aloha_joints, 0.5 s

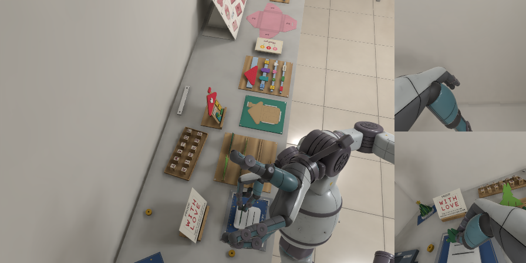R joints 90 33 -53 104 57 -52 79, 809 76 68, -7 81 -58, 100 1 -10, 0, tips 21 50 153, 25 66 155, 9 55 79. L joints 121 13 -24 93 -54 -101 136, 786 331 736, 80 46 39, 36 -89 30, 119, tips 21 14 152, 30 -130 154, 6 -130 154. Torso joints 280. Base. Camera 734 575 1314, 26 -49 -83, -90 -44 -2
[2.106, 0.220, -0.426, 1.624, -0.934, -1.769, 2.370, 1.00, 0.021, 0.014, 0.152, 0.030, -0.130, 0.154, 0.006, -0.130, 0.154, 1.577, 0.582, -0.930, 1.821, 0.991, -0.905, 1.377, 0.00, 0.021, 0.050, 0.153, 0.025, 0.066, 0.155, 0.009, 0.055, 0.079, 0.280, 0.000, 0.000, 0.000]

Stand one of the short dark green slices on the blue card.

[2.106, 0.220, -0.426, 1.625, -0.934, -1.768, 2.370, 1.00, 0.021, 0.013, 0.152, 0.030, -0.130, 0.154, 0.006, -0.130, 0.154, 1.578, 0.582, -0.939, 1.825, 0.966, -0.925, 1.383, 0.00, 0.022, 0.062, 0.148, 0.027, 0.053, 0.150, 0.009, 0.055, 0.079, 0.280, 0.000, 0.000, 0.000]
